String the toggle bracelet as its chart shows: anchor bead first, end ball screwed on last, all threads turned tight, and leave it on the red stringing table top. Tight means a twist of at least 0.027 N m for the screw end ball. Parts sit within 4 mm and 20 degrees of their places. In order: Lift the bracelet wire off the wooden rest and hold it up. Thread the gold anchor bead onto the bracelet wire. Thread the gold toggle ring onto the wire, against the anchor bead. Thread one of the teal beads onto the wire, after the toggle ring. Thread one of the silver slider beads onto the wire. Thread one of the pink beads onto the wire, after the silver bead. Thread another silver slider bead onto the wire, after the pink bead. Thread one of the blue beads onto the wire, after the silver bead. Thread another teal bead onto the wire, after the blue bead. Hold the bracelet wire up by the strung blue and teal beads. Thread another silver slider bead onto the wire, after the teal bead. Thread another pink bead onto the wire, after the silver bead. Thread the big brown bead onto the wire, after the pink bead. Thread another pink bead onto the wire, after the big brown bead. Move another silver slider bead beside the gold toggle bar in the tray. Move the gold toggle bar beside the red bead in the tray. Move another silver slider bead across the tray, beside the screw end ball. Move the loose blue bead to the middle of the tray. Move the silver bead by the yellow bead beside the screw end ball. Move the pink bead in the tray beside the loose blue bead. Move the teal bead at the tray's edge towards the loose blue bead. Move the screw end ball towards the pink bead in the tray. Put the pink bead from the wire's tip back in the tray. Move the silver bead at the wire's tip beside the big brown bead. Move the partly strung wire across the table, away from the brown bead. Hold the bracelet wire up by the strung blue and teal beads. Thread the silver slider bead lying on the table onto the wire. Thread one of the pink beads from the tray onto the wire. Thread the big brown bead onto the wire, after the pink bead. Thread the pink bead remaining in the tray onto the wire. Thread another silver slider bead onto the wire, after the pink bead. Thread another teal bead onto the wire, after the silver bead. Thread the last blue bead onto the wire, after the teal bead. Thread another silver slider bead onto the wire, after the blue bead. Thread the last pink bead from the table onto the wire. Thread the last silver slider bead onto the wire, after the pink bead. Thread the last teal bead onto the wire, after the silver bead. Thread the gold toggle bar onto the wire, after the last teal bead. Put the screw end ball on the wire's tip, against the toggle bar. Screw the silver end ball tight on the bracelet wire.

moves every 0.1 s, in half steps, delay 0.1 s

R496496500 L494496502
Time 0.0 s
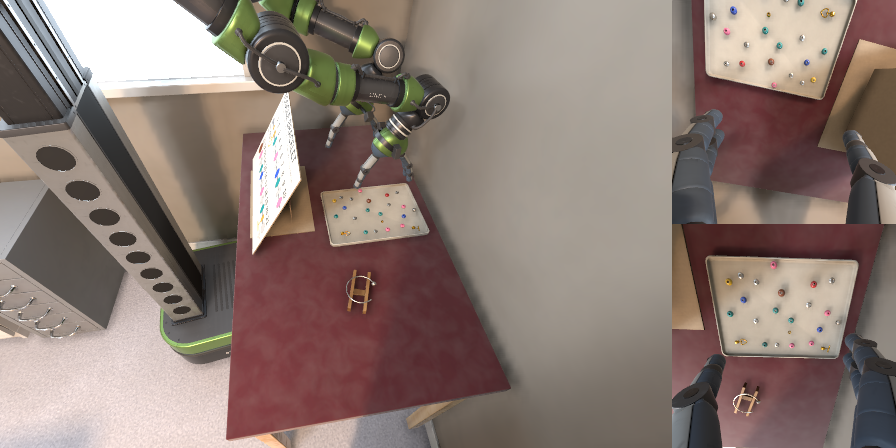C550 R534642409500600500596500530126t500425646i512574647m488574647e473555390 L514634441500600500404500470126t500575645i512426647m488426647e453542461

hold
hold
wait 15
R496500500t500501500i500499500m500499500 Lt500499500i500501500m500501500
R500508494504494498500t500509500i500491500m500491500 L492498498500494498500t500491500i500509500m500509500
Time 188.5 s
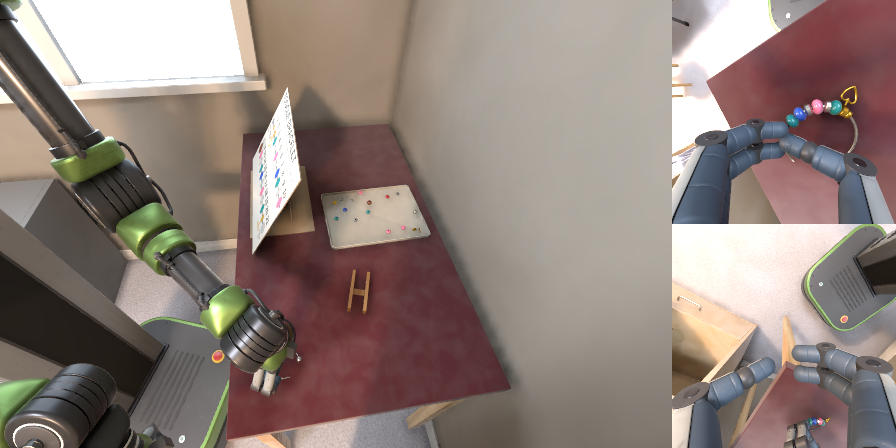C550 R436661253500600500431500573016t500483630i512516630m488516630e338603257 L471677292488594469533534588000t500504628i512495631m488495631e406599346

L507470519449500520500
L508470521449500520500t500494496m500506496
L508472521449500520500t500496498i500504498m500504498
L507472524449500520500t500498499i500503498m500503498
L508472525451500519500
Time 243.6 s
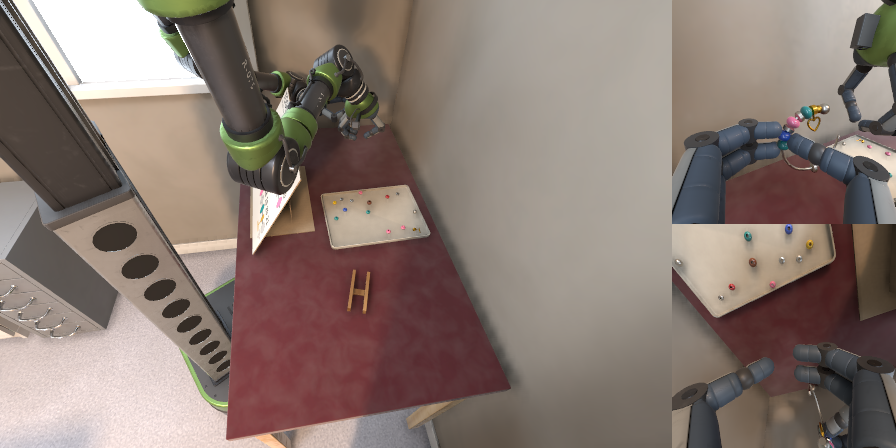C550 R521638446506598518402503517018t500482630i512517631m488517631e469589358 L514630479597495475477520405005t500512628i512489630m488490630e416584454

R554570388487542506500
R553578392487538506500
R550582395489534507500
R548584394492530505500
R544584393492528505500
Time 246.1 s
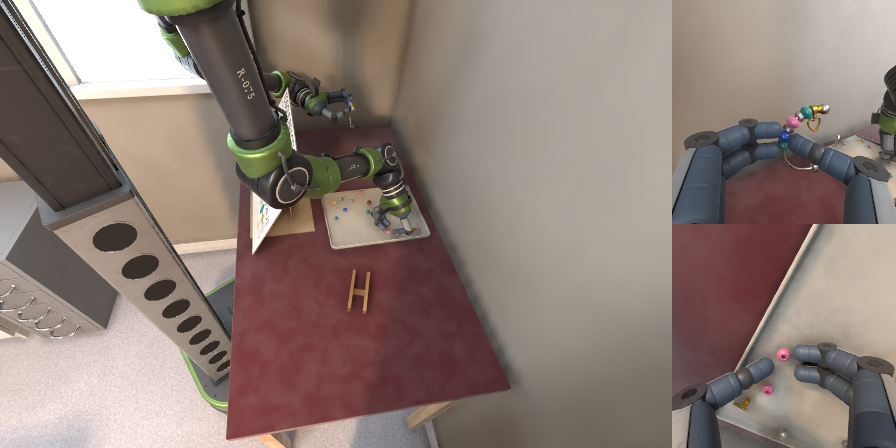C550 R543682395502600498427503568018t500482630i512517631m488517631e474589353 L514631479597495475477520405005t500512628i512489630m488490630e416584454

hold
Rt500504500i500496500m500496500
Rt500505500i500495500m500495500
Ri500495500m500495500
Rt500504501i500495500m500495500
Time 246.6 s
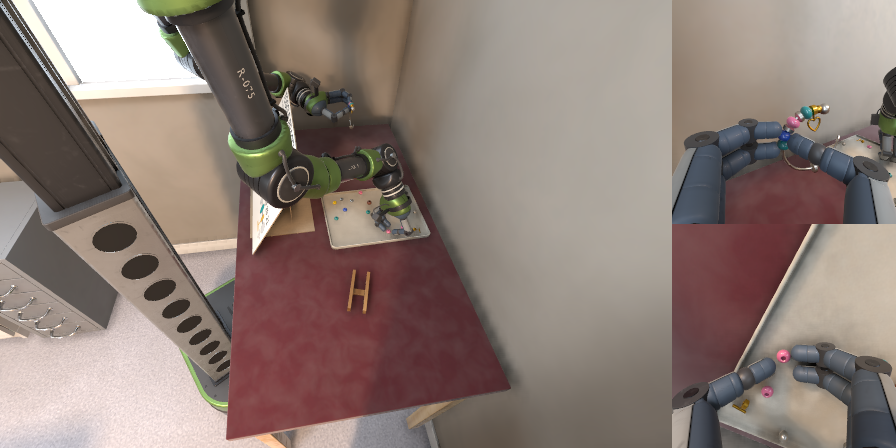C550 R543682395502600498427503568013t500484629i512514631m488514631e475589353 L514630479597495475477520405005t500512628i512489630m488490630e416584454

Rt500504501i500495500m500495500
Rt500504501i500495500m500495500
R497502497t500499500i500500499m500495500
Rt500501500i500498499m500500499
Rt500503498i500497498m500500499
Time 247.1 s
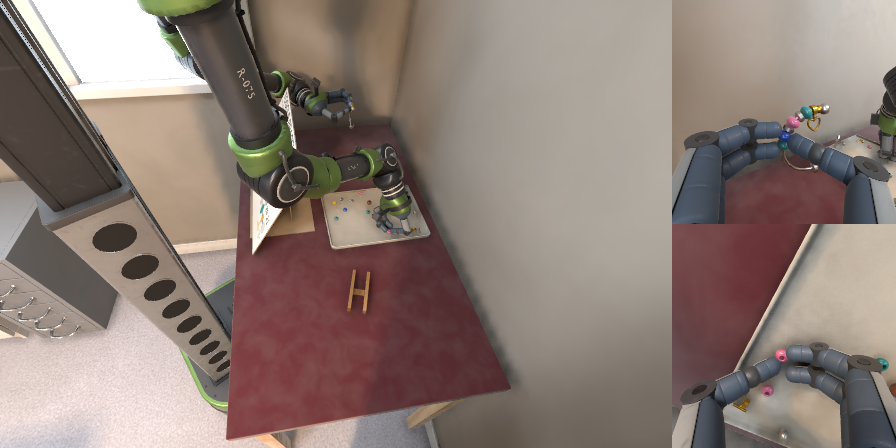C550 R543682395502600498427503568004t500488630i512511632m488507631e475589353 L514630479597495475477520405005t500512628i512489630m488490630e416584454

Rt500504498i500496498m500500499
hold
hold
hold
R497494497
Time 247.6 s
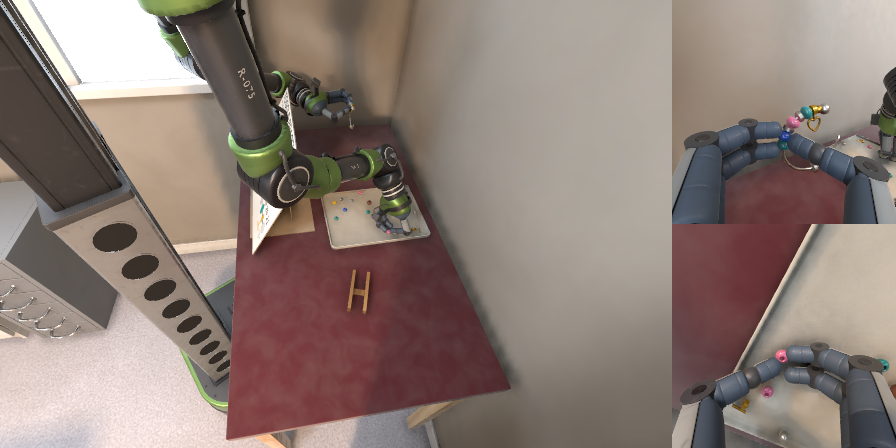C550 R543682395502600498427503568003t500489629i512511631m488507630e474589353 L514630479597495475477520405005t500512628i512489630m488490630e416584454

R497488497
R499480497
R498472499t500501500i500497499
R498464499
R498462499
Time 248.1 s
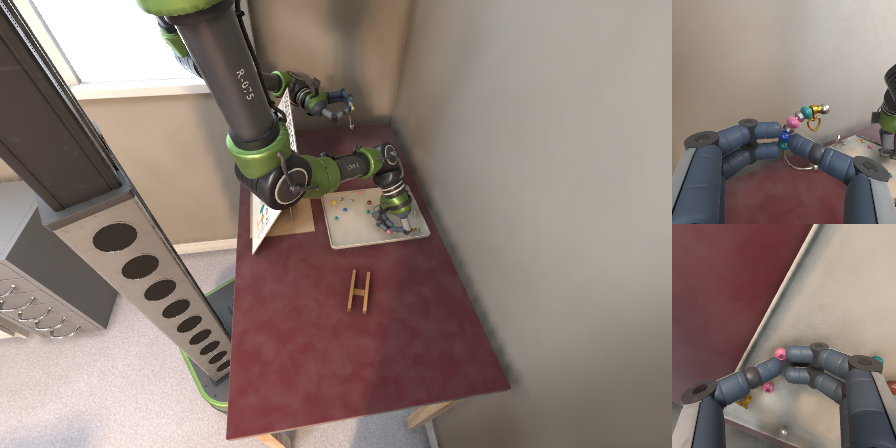C550 R543680395502600498427503568002t500490628i512510631m488507630e474590352 L514630479597495475477520405005t500512628i512489630m488490630e416584454

R498470499
Rt500501500
Rt500502501i500498501m500498501
Rt500504501i500496501m500497501
Rt500499501i500500501m500501501
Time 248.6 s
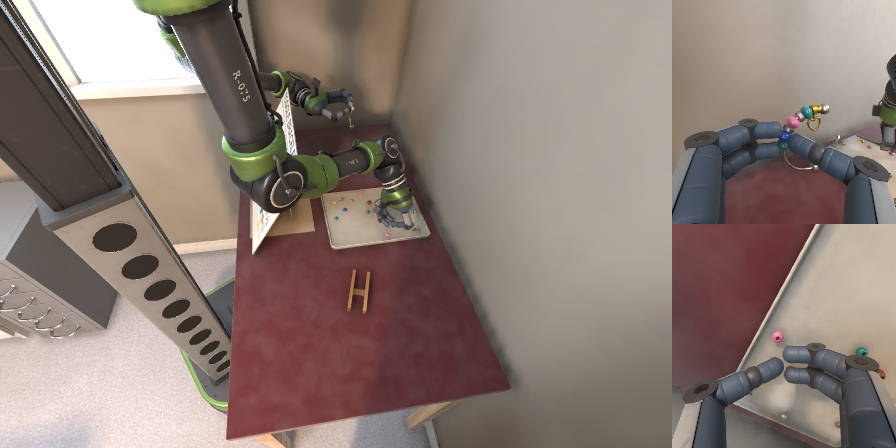C550 R543675395502600498427503568000t500491629i512507630m488507630e472590351 L514630479597495475477520405005t500512628i512489630m488490630e416584454

Rt500502499i500498499m500498499
Rt500503498i500497499m500497499
R498500499t500502498i500499499m500499499
R498502499t500495500i500506500m500506500
R498504499t500489501i500511500m500511500
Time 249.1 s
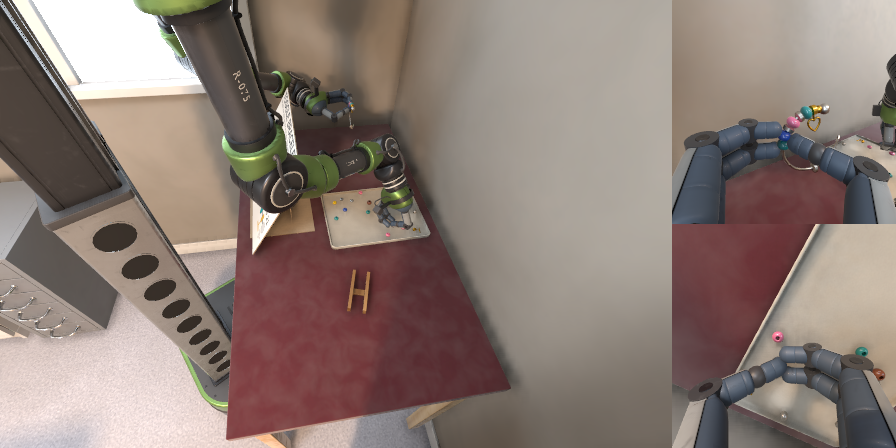C550 R543675395502600498427503568000t500494628i512504630m488504630e472590351 L514630479597495475477520405005t500512628i512489630m488490630e416584454

Rt500489502i500512501m500512501
Rt500492501
hold
hold
hold
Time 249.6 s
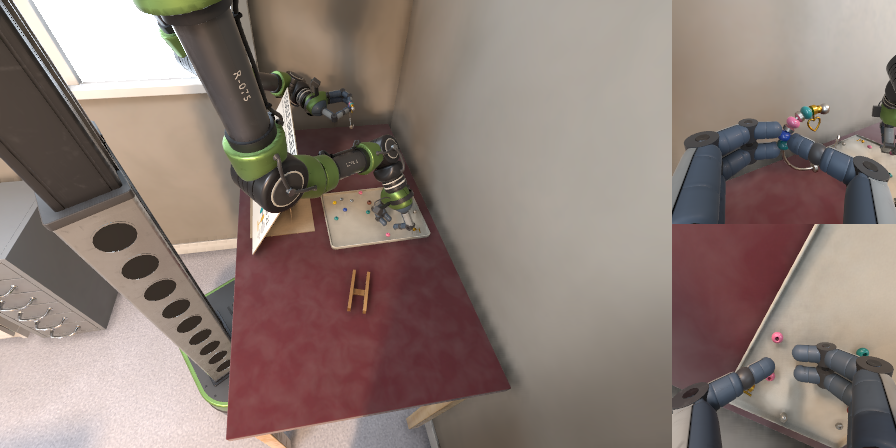C550 R543676395502600498427503568017t500483630i512516631m488516631e472590351 L514630479597495475477520405005t500512628i512489630m488490630e416584454

hold
hold
hold
R500498496500494500500
R498498493502488501500
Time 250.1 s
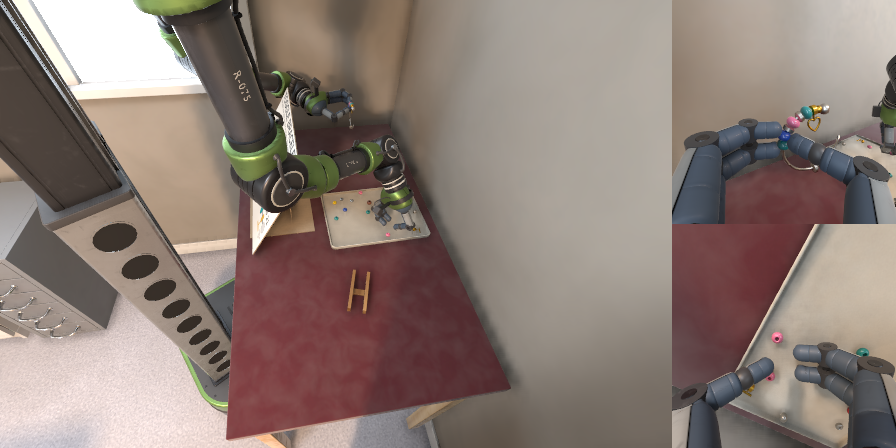C550 R543676395502600498427503568019t500482630i512517631m488517631e472590351 L514630479597495475477520405005t500512628i512489630m488490630e416584454

R497500486503480503500
R495502479503474503500
R495504479503474503500
R495504483503478503500
hold
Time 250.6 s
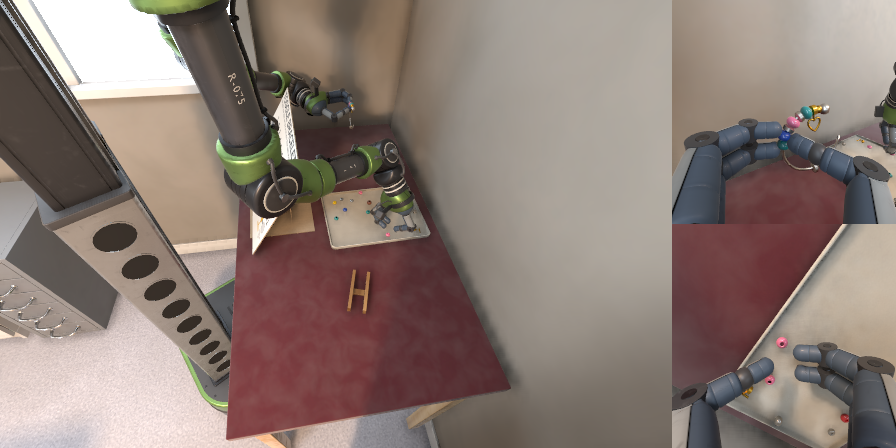C550 R543676393501600499419501559019t500482630i512517631m488517631e470590348 L514630479597495475477520405005t500512628i512489630m488490630e416584454

hold
hold
hold
hold
hold
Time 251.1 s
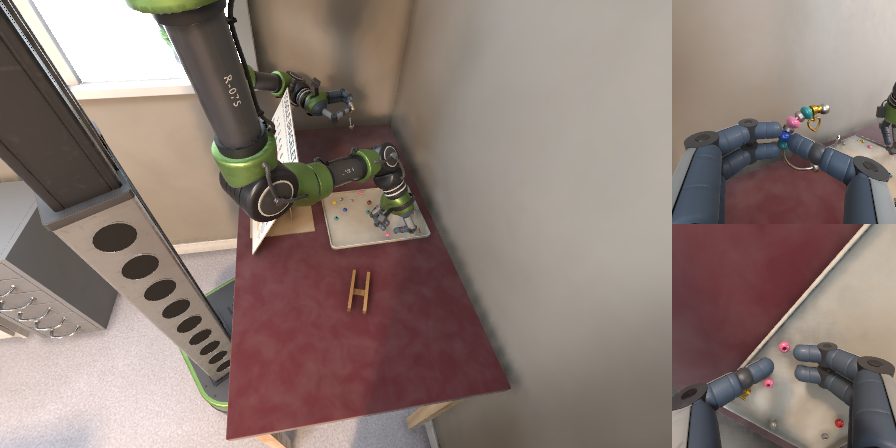C550 R542676392499600500416500554019t500482630i512517631m488517631e468591346 L514631479597495475477520405005t500512628i512489630m488490630e416584454

R498508499498498495500
R497518501496498492500
R497528501
R497528501
R498524499
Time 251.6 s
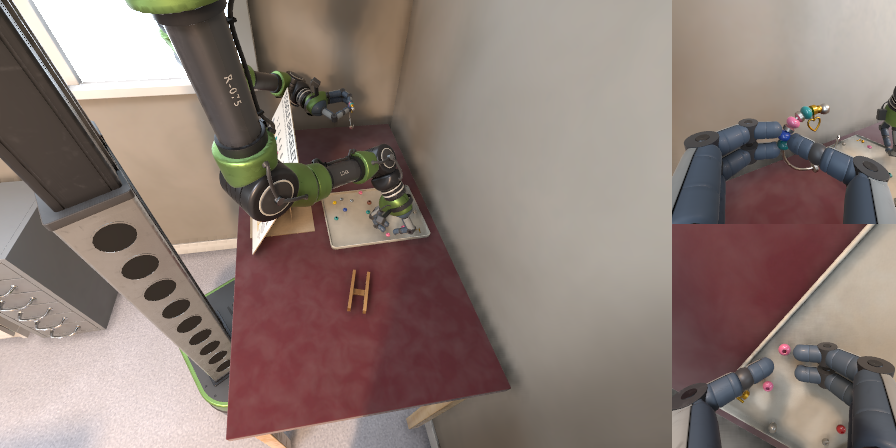C550 R542678392502600499416503554019t500482630i512517631m488517631e469590347 L514630479597495475477520405005t500512628i512489630m488490630e416584454

R498518499
hold
hold
R498502499
Rt500504500i500495500m500496500
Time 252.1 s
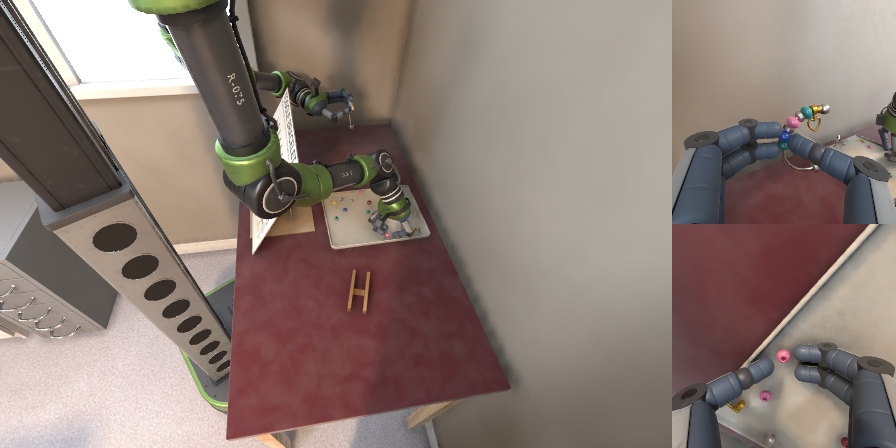C550 R542682392503600498416503554019t500482629i512517631m488517631e470590348 L514630479597495475477520405005t500512628i512489630m488490630e416584454

Rt500505500m500495500
Ri500495500m500495500
Rt500505500i500495500m500495500
Rt500504501i500495500m500495500
Rt500504501i500495500m500495500
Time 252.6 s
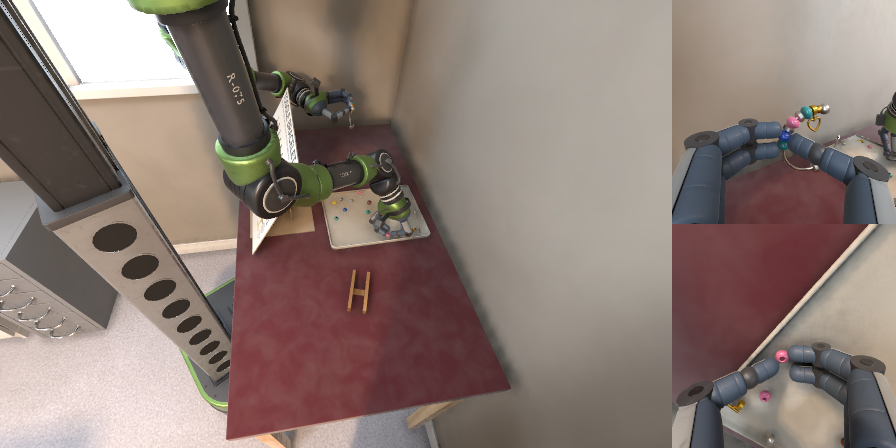C550 R542682392503600498416503554007t500487629i512512631m488511631e470590348 L514630479597495475477520405005t500512628i512489630m488490630e416584454

Rt500499500i500500499m500495499
Rt500501500i500498499m500497500
Rt500503498i500497498m500499499
Rt500504498i500496498
Rm500500499
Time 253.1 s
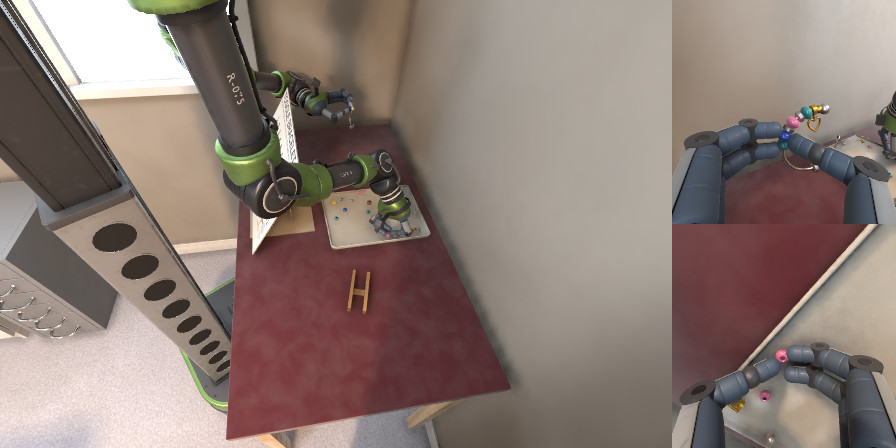C550 R542682392503600498416503554003t500489629i512511631m488506630e470590348 L514631479597495475477520405005t500512628i512489630m488490630e416584454

hold
R499500497
R499494497
R499488497
R499480497t500502499
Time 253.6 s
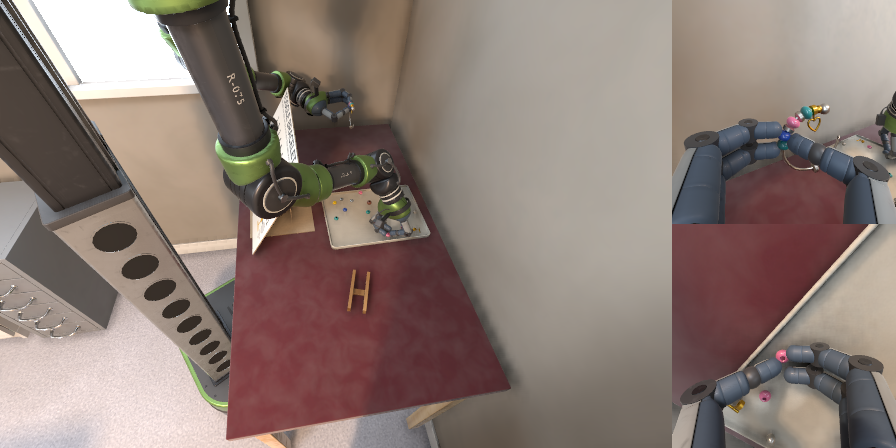C550 R542682392503600498416503554002t500489629i512511631m488506630e470590348 L514630479597495475477520405005t500512628i512489630m488490630e416584454

R499472497t500501500i500497499m500501500
R498464499
R498462499
R498468499
hold
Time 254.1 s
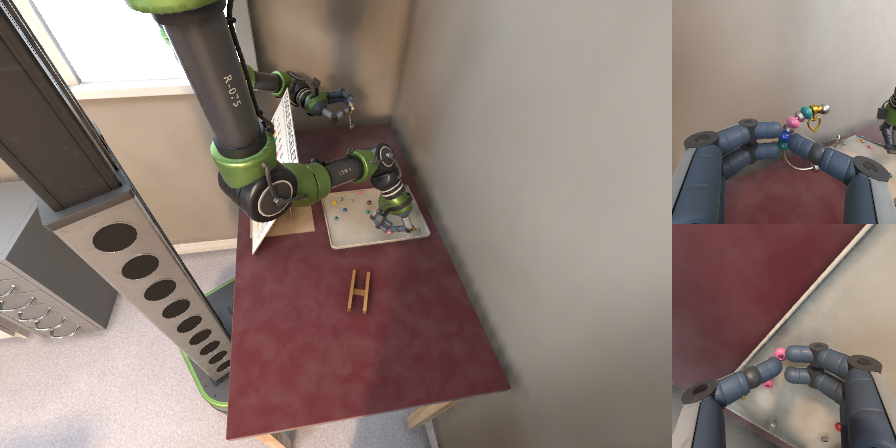C550 R542676392503600499416503554002t500490629i512510631m488507630e468591346 L514630479597495475477520405005t500512628i512489630m488490630e416584454

hold
hold
hold
hold
hold
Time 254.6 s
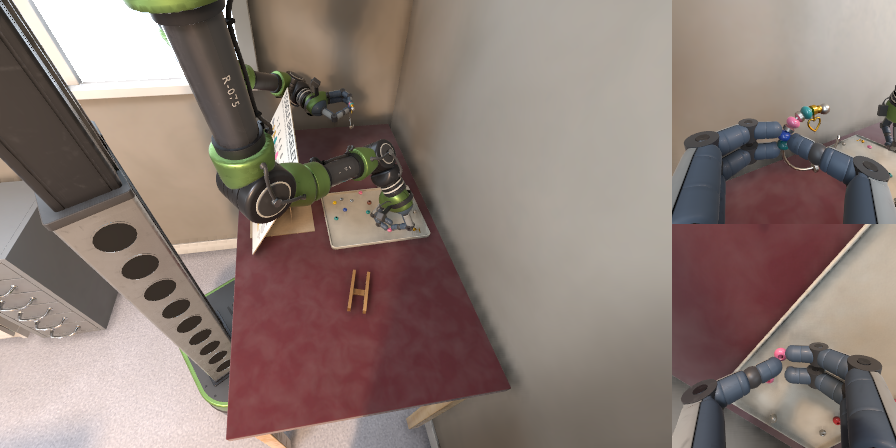C550 R542675392503600498416503554002t500490629i512510631m488507630e467591345 L514630479597495475477520405005t500512628i512489630m488490630e416584454

hold
hold
hold
R500514500
R500528500
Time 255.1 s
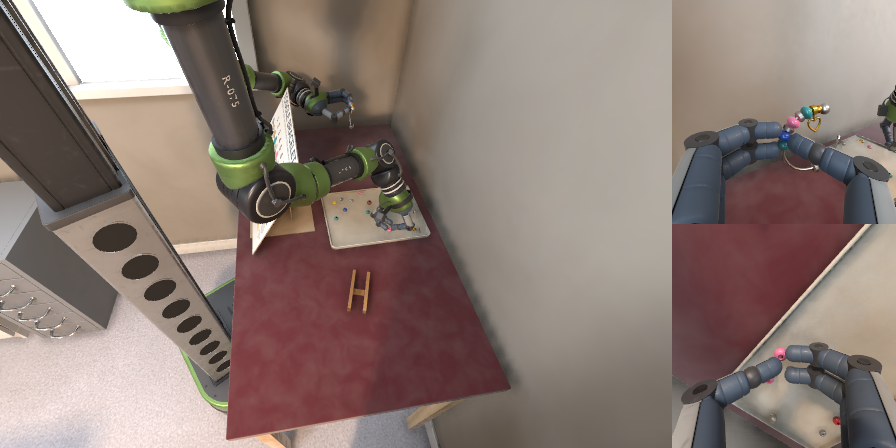C550 R542675392503600498416503554002t500490629i512510631m488507630e467591345 L514630479597495475477520405005t500512628i512489630m488490630e416584454

R500536500
R500534500
R498526499
R499520497t500501500i500498499
Ri500499500
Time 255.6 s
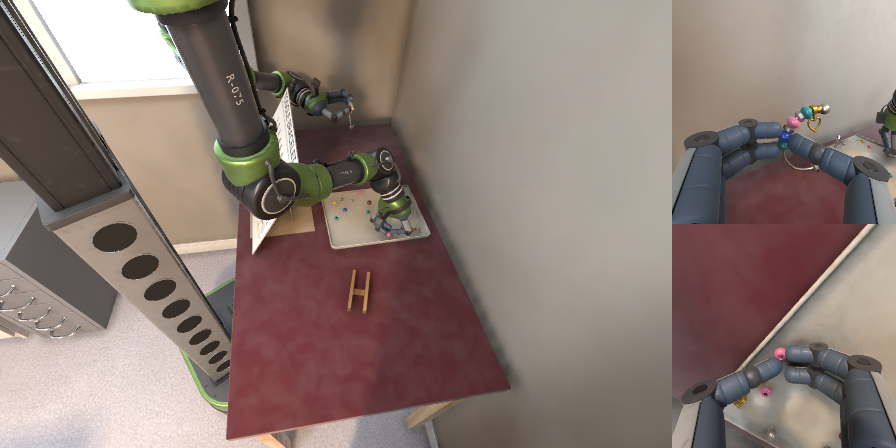C550 R542681392503600498416503554002t500490629i512510631m488507630e469590347 L514631479597495475477520405005t500512628i512489630m488490630e416584454

Rt500499500i500501500m500501500
Rt500497500i500502500m500503500
Rt500496500i500504500m500504500
Rt500495500i500505500m500505500
Rt500493501i500506500m500507501
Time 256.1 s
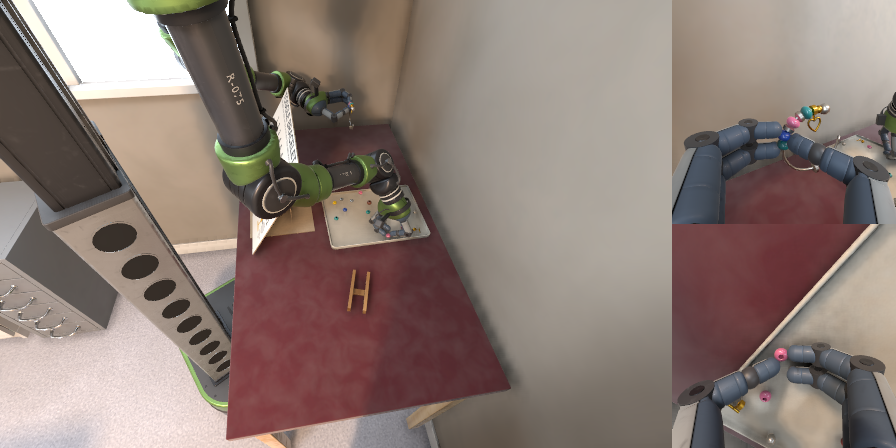C550 R542682392503600498416503554007t500487629i512513631m488510630e470590348 L514630479597495475477520405005t500512628i512489630m488490630e416584454

Rt500496501i500504500
Rm500504501
Rt500499500
R498498499
R498492499m500501500
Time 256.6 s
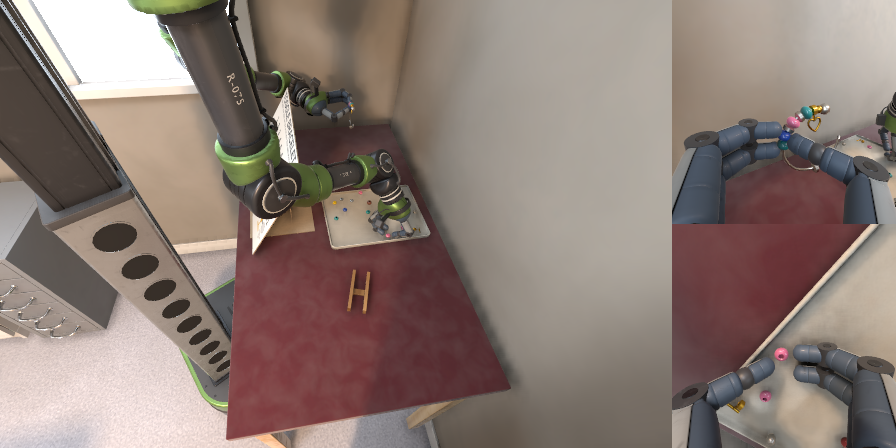C550 R542682392503600498416503554017t500482630i512517631m488516631e470590348 L514630479597495475477520405005t500512628i512489630m488490630e416584454

R498482499
R498468499
R498458499
R499464497
hold
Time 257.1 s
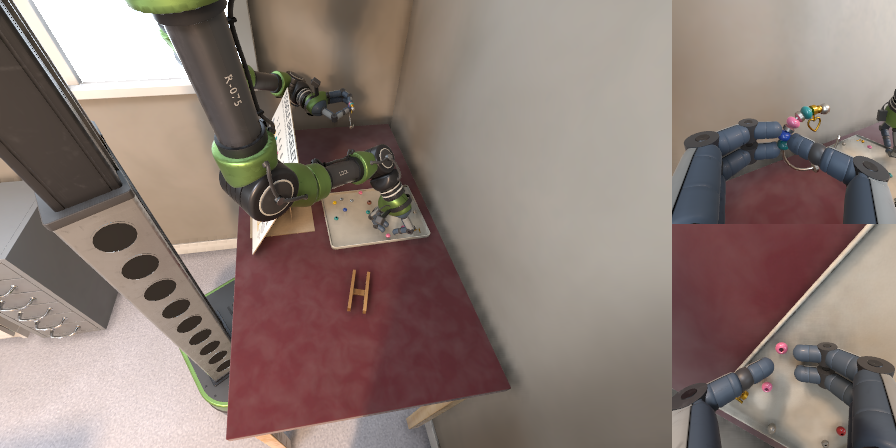C550 R542678392503600499416503554018t500482629i512517631m488517631e468591346 L514630479597495475477520405005t500512628i512489630m488490630e416584454

hold
hold
R500498500
hold
hold
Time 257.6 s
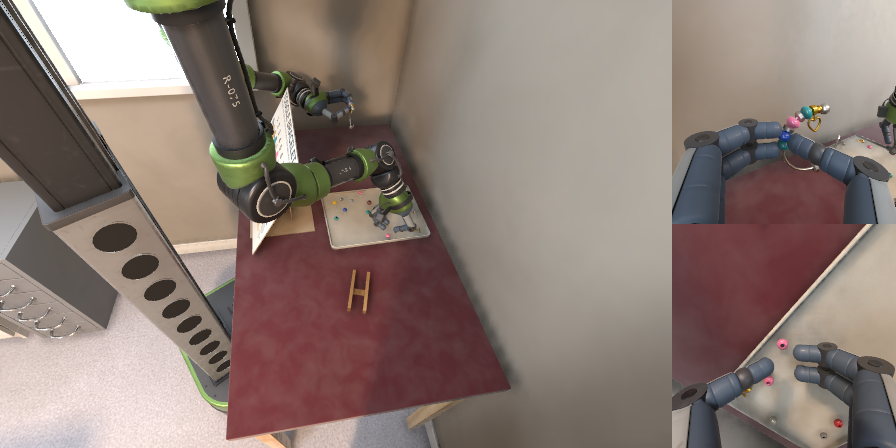C550 R542676392503600498416503554018t500482629i512517631m488517631e468591346 L514631479597495475477520405005t500512628i512489630m488490630e416584454

hold
hold
hold
hold
hold
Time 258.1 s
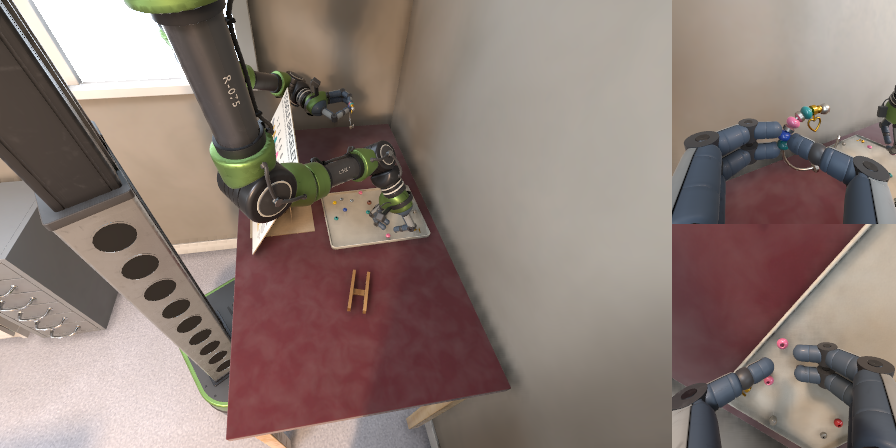C550 R542676392503600498416503554018t500482629i512517631m488517631e468591346 L514630479597495475477520405005t500512628i512489630m488490630e416584454

hold
hold
hold
R498512495
R498524493500502500500
R498532493
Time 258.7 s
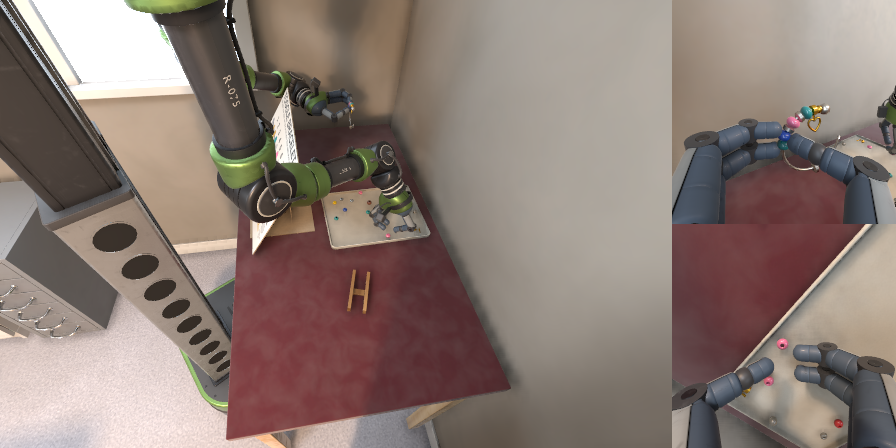C550 R542676392503600498416503554018t500482629i512517631m488517631e468591346 L514630479597495475477520405005t500512628i512489630m488490630e416584454

R500532496
R499526497
R501518498
R499512497
hold
